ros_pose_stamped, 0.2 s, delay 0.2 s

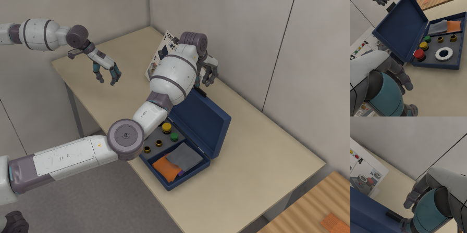R 1013 -201 328, -16 0 -99, 99 -4 -16, 22, tips 22 37 153, 29 80 155, 6 79 154. L 764 199 201, 0 0 -100, -66 75 0, 32, tips 21 -32 153, 30 -84 154, 6 -84 154. Base. Camera 205 -986 1263, 45 53 -72, 78 -63 2
right_pose: {position: {x: 1.0127, y: -0.2006, z: 0.3277}, orientation: {x: -0.719, y: -0.691, z: 0.057, w: 0.055}}
right_gripper: {position: 0.0221}
right_thumb: {thumb_x: 0.0216, thumb_y: 0.0372, thumb_z: 0.1534}
right_index: {index_x: 0.0293, index_y: 0.0799, index_z: 0.1546}
right_middle: {middle_x: 0.0057, middle_y: 0.0795, middle_z: 0.1543}
left_pose: {position: {x: 0.7645, y: 0.1990, z: 0.2009}, orientation: {x: -0.352, y: 0.936, z: -0.001, w: 0.000}}
left_gripper: {position: 0.0323}
left_thumb: {thumb_x: 0.0212, thumb_y: -0.0316, thumb_z: 0.1531}
left_index: {index_x: 0.0298, index_y: -0.0841, index_z: 0.1543}
left_middle: {middle_x: 0.0059, middle_y: -0.0844, middle_z: 0.1545}
base: {forward: 0.0000, left: 0.0000, turn_left: 0.000}

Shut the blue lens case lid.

right_pose: {position: {x: 1.0103, y: -0.2032, z: 0.3057}, orientation: {x: -0.719, y: -0.691, z: 0.057, w: 0.056}}
right_gripper: {position: 0.0156}
right_thumb: {thumb_x: 0.0216, thumb_y: 0.0400, thumb_z: 0.1529}
right_index: {index_x: 0.0294, index_y: 0.0763, index_z: 0.1541}
right_middle: {middle_x: 0.0057, middle_y: 0.0782, middle_z: 0.1543}
left_pose: {position: {x: 0.7648, y: 0.1990, z: 0.2006}, orientation: {x: -0.352, y: 0.936, z: -0.001, w: 0.000}}
left_gripper: {position: 0.0325}
left_thumb: {thumb_x: 0.0214, thumb_y: -0.0311, thumb_z: 0.1534}
left_index: {index_x: 0.0294, index_y: -0.0846, index_z: 0.1551}
left_middle: {middle_x: 0.0059, middle_y: -0.0848, middle_z: 0.1544}
base: {forward: -0.0002, left: 0.0000, turn_left: 0.000}
